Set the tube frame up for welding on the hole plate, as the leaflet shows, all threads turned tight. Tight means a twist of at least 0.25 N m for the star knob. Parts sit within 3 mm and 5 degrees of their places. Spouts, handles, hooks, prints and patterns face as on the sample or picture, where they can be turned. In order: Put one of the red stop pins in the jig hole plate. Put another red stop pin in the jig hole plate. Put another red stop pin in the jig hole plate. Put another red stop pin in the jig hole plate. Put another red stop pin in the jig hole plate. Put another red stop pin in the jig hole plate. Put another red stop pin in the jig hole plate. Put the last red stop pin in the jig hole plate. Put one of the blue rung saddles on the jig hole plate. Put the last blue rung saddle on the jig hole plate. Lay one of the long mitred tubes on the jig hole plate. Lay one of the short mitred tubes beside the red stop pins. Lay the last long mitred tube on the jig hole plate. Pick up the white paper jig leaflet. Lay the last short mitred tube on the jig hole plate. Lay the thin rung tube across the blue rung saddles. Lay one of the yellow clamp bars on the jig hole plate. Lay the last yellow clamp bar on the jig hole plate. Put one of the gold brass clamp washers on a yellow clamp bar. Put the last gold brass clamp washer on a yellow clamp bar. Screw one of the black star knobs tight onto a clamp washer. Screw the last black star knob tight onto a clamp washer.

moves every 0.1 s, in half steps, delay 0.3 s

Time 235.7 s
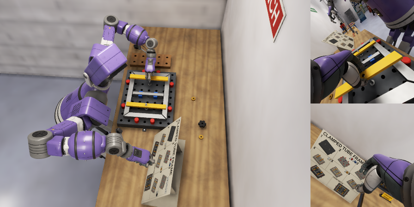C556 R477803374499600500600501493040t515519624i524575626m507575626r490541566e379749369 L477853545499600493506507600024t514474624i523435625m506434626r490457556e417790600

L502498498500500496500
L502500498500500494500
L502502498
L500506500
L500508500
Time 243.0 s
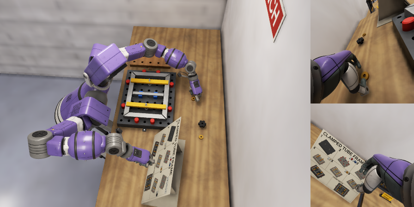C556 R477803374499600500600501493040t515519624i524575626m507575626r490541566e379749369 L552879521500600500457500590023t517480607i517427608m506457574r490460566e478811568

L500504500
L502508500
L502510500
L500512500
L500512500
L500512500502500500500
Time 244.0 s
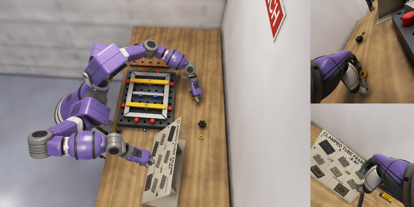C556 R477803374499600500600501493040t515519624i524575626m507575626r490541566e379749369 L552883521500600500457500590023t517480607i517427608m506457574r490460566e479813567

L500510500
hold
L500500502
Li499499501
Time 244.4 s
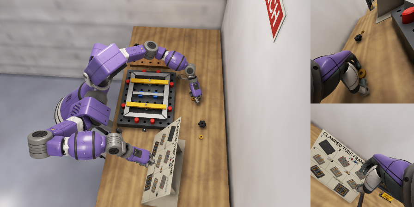C556 R477803374499600500600501493040t515519624i524575626m507575626r490541566e379749369 L553885521500600500457500590022t517480607i517427607m506457574r490460566e479814566

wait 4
Lt501495500i501505500
hold
hold
Lt500498500i500505500
hold
Lt500498500i500505501
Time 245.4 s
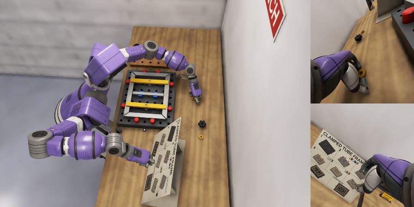C556 R477803374499600500600501493040t515519624i524575626m507575626r490541566e379749369 L553885522500600500457500590016t517475607i517431607m506457574r490460566e479814567

Lt500497499i500500501
Lt500500499i500501499r500500499
Lt500498498i501503498m500500497r500500497
Lt500498499
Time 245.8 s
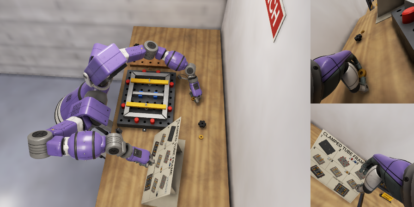C556 R477803374499600500600501493040t515519624i524575626m507575626r490541566e379749369 L553885521500600500457500590013t517474607i517435608m506457574r490460566e479814567

L500498500t500497499i500504499m500500497r500500497
L500494500i500504499m500500497r500500497
L500488500t500497499m500500497r500500497
L500484500i501505499m500500497r500500497
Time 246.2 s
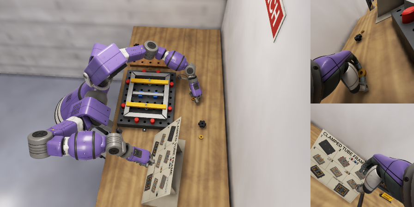C556 R477803374499600500600501493040t515519624i524575626m507575626r490541566e379749369 L553885522500600500457500590012t517473606i518435607m506457572r490460564e479814567

L500482500m500500497r500500497
L500482500
L496476500m500499497r500499498
L488466505
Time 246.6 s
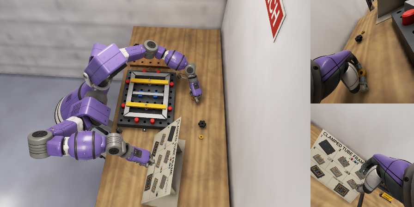C556 R477803374499600500600501493040t515519624i524575626m507575626r490541566e379749369 L552882522500600501457499590011t517472607i518435608m506457567r490460559e479813568

L473458510
L457450513
L441444518
L425440523
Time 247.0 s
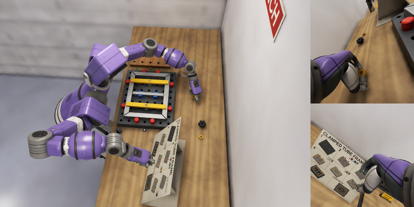C556 R477803374499600500600501493040t515519624i524575626m507575626r490541566e379749369 L550876522500600501457500590012t517472607i518435608m506456565r490459557e476809572

L414440528e432458563
L408442529498500502500
L402446531
L402452531
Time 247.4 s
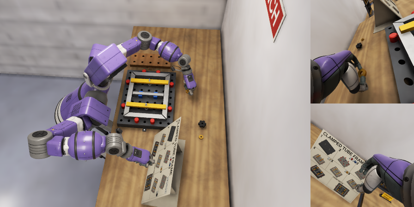C556 R477803374499600500600501493040t515519624i524575626m507575626r490541566e379749369 L536864527501600501457500590012t517472607i518435608m506456565r490459557e464802584

L400458531
L396470532
L392484534
L388492536
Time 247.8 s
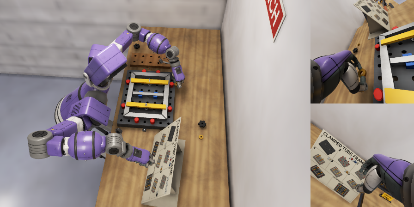C556 R477803374499600500600501493040t515519624i524575626m507575626r490541566e379749369 L515854533501600500456500590012t517472607i518435608m506456565r490459557e445796595

L392500536
L398508533e390482506
L414518528
L433526521
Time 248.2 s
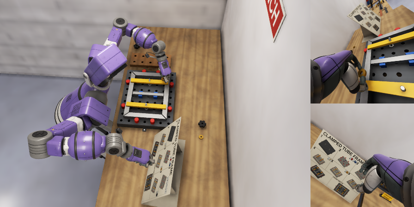C556 R477803374499600500600501493040t515519624i524575626m507575626r490541566e379749369 L493851540501600500456500590012t517472607i518435608m506456565r490459557e423792600

L457532513
L480528505
L494518502
L498508502
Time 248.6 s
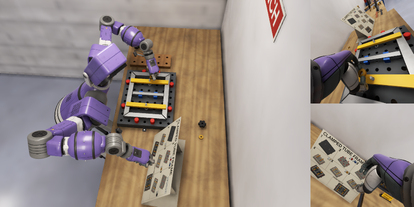C556 R477803374499600500600501493040t515519624i524575626m507575626r490541566e379749369 L479856545500600500457500590012t517472607i518435608m506456565r490459557e407789599

hold
L500500500
Lt501498499i500505498r500499500
hold
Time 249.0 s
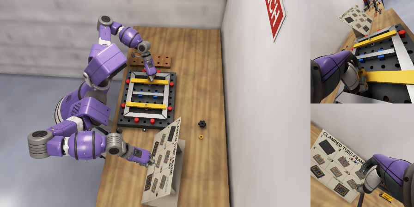C556 R477803374499600500600501493040t515519624i524575626m507575626r490541566e379749369 L478859545500600500457500590012t517472607i518435608m506456565r490459557e407789599

L502502500
L502506498
L502510498
L500512500
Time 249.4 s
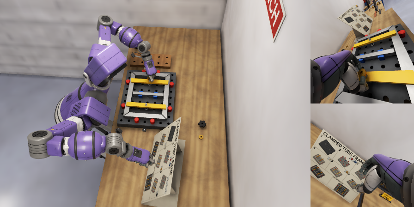C556 R477803374499600500600501493040t515519624i524575626m507575626r490541566e379749369 L478859545500600500457500590012t518473607i517435608m506456565r490458557e408789599

L500512502
L498512500
L500512500
L500512500
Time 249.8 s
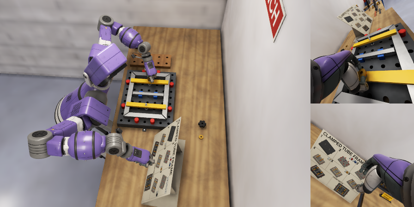C556 R477803374499600500600501493040t515519624i524575626m507575626r490541566e379749369 L478861545500600500457500590012t518473607i517435608m506456565r490458557e409789599

L500512500
L500512500
L500512500
hold
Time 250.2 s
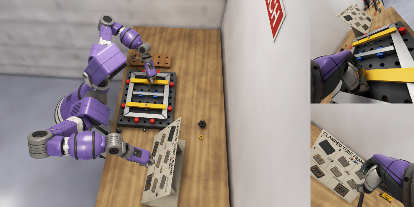C556 R477803374499600500600501493040t515519624i524575626m507575626r490541566e379749369 L478864545500600500457500590012t518473607i517435608m506456565r490458557e409789599

L500500500
hold
hold
hold
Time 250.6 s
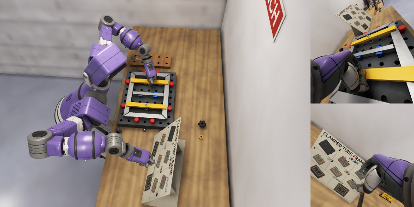C556 R477803374499600500600501493040t515519624i524575626m507575626r490541566e379749369 L478865545500600500457500590012t518473607i518435608m506456565r490458557e410789599

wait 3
L500498500t500499499i501502499
L500496500t500501500i500500501
Li500499500
L500496500t500502500i500498500
L500492500t500503500i500498499
L500484498t499504500i499497500
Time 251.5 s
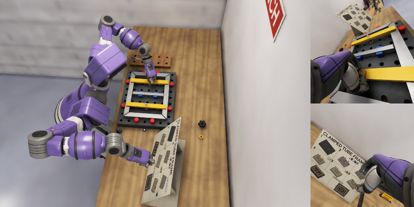C556 R477803374499600500600501493040t515519624i524575626m507575626r490541566e379749369 L478864545500600500457500590013t518474607i518434609m506456565r490458557e410789599

L504470496t499505500i499493500m500501504r500501503
L509456489i499494500m500500506r500501505
L521448478m500501507r500502506
L531448464m500500505r500501505
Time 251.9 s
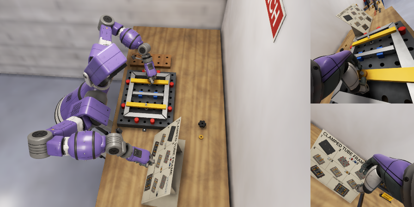C556 R477803374499600500600501493040t515519624i524575626m507575626r490541566e379749369 L478861544500600500457500590020t517478607i517430608m506456565r490458558e409789599

L544462449m500500504r500501504
L554482436
L563498425
L570508417
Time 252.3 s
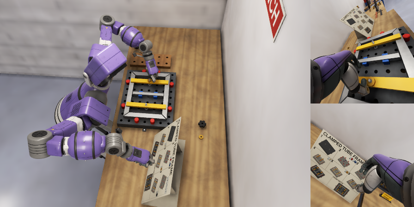C556 R477803374499600500600501493040t515519624i524575626m507575626r490541566e379749369 L483852539500600500457500590023t517480607i516426608m506457572r490460564e416790600

L574512412
L576514410
L576514410500498498500e617522451
L574516412500496498500e608516444
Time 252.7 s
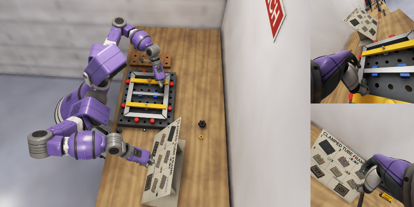C556 R477803374499600500600501493040t515519624i524575626m507575626r490541566e379749369 L496851523499600500457500590023t517480607i516426608m506456574r490460566e440795597

L576520410500490498500e602518437
L574524412500482498500e591522431
L576526412500476498500e585522426
L574528414500476498500e577520422
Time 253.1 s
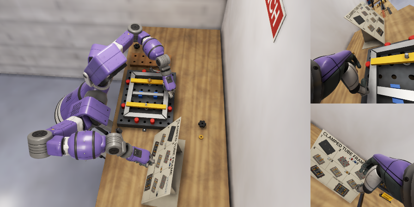C556 R477803374499600500600501493040t515519624i524575626m507575626r490541566e379749369 L514855503499600500454499589023t517480607i516426608m506456574r490460566e463800586

L574528414500476498500
L574528414500478498500
L574528414500478498500
L576530412500476498500
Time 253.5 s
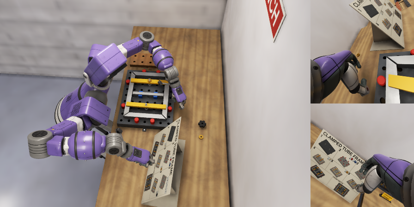C556 R477803374499600500600501493040t515519624i524575626m507575626r490541566e379749369 L527860487499600500442499581023t517480607i516426608m506456574r490460566e479804569

L576530414500476498500
L574534416500476498500
L571540423502478498500e524516388
L565544429502480498500e516516389
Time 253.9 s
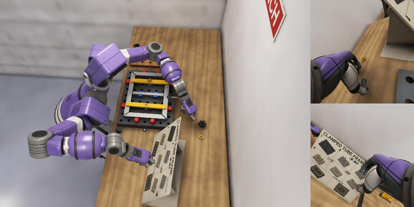C556 R477803374499600500600501493040t515519624i524575626m507575626r490541566e379749369 L544866466499600500428499570023t517480607i516426608m506456574r490460566e490809548

L550544446500484496500e507518407
L535544461500488498500
L523536480
L511526491
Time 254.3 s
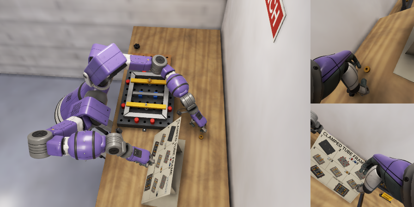C556 R477803374499600500600501493040t515519624i524575626m507575626r490541566e379749369 L556873453499600500420499560023t517480607i516426608m506456574r490460566e494813526

L506514500
L502506500500500498500
hold
L500500502
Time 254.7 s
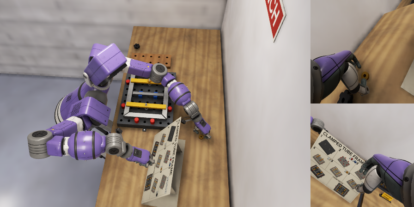C556 R477803374499600500600501493040t515519624i524575626m507575626r490541566e379749369 L560879448499600500418499557023t517480607i516426608m506456574r490460566e493815519

hold
L500504502
L500510502500498500500
L500512502
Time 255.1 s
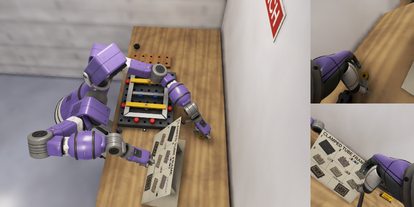C556 R477803374499600500600501493040t515519624i524575626m507575626r490541566e379749369 L560880449500600500418500557023t517480607i516426608m506456574r490460566e493816519

L500512500
L500512500
L500512500
L500512500
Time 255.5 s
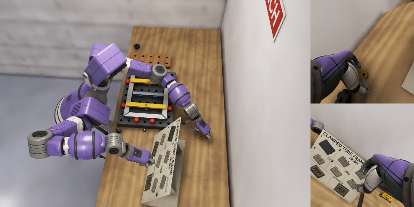C556 R477803374499600500600501493040t515519624i524575626m507575626r490541566e379749369 L560881449500600500417500556023t517480607i516426608m506456574r490460566e493817518

L500512500
L500512502
L500510502
L500506500
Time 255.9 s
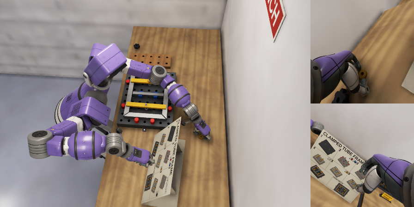C556 R477803374499600500600501493040t515519624i524575626m507575626r490541566e379749369 L560884449500600500417500556023t517480607i516426608m506456574r490460566e492818518

L500500500t499500499
hold
hold
hold
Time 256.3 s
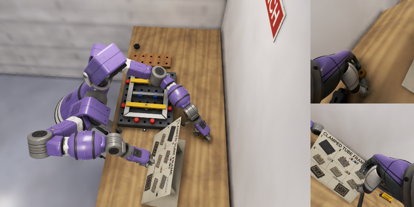C556 R477803374499600500600501493040t515519624i524575626m507575626r490541566e379749369 L560885449500600500417500556023t516480606i516427607m506456574r490460566e492818517

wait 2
Lt500498500i500503500
Lt501496500i501505500
hold
Lt501496500i501505500
Li500505500
Li500505500
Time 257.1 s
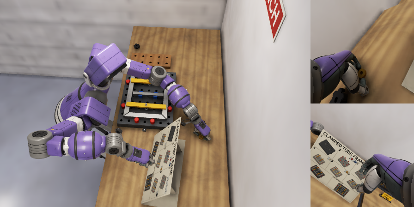C556 R477803374499600500600501493040t515519624i524575626m507575626r490541566e379749369 L560885449500600500417500556019t517477606i517430607m506456574r490460566e492818517

Lt500498500i500505500
Lt499500500i500501500
Lt500498499i501502498m500500497r500500497
hold
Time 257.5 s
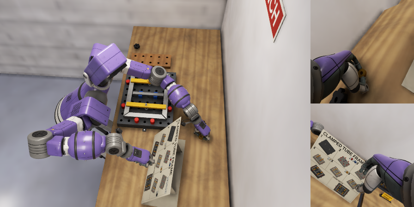C556 R477803374499600500600501493040t515519624i524575626m507575626r490541566e379749369 L560885449500600500417500556014t517475606i517435608m506456574r490460566e492818517

Lt501496499i501504499m500500497r500500497
L500496500m500500497r500500497
L500492500m500500497r500500497
L500486500i500505498m500500497r500500497
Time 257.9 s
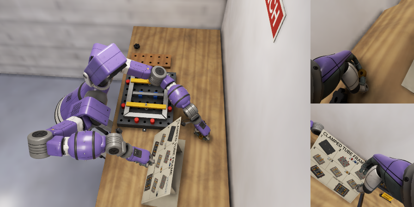C556 R477803374499600500600501493040t515519624i524575626m507575626r490541566e379749369 L560885449500600500417500556013t517474606i518435607m506456571r490460563e492818517

L500482500m500500497r500499497
L500480500
L498480502500502500500m500500497
L490472505500506500500m500499498r500499499
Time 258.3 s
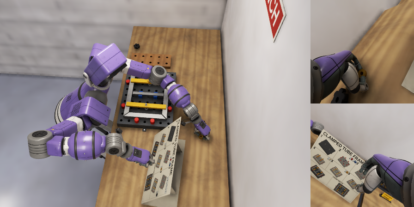C556 R477803374499600500600501493040t515519624i524575626m507575626r490541566e379749369 L560883449500600500417500556012t518473607i518436608m506456568r490460560e492817518

L479462512500512500500
L461454521500520500500
L444454530500528500500
L425452540500540500500e493474595
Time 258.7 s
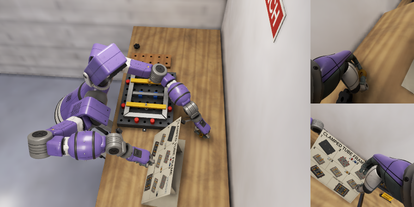C556 R477803374499600500600501493040t515519624i524575626m507575626r490541566e379749369 L559878449500600500419500558012t518473607i518436608m506456565r490458558e493815523

L411452549500548502500e485472601
L402456553500552502500e479474598
L398460555500556502500e473480592
L396462556500556502500e468482585
